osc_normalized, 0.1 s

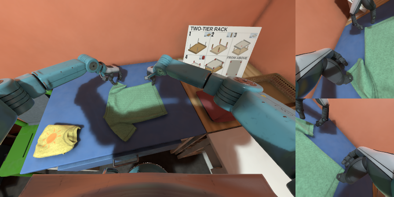R 641 -24 816, -1 0 -100, 95 32 -1, 34, tips 15 22 124, 21 71 126, 4 72 126. L 643 198 816, 0 0 -100, -84 54 0, 34, tips 15 -22 124, 21 -72 125, 4 -72 125. Base. Head 0 55. Camera 155 0 1315, 57 0 -82, 0 -100 0

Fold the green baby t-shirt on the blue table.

[-0.001, -0.001, -0.033, 0.000, 0.000, 0.000, 0.28, 0.000, 0.000, 0.000, 0.000, 0.000, 0.000, 0.000, 0.000, 0.000, 0.000, 0.001, -0.028, 0.000, 0.000, 0.000, 0.29, 0.000, 0.000, 0.000, 0.000, 0.000, 0.000, 0.000, 0.000, 0.000, 0.000, 0.000, 0.000, 0.000, 0.000]
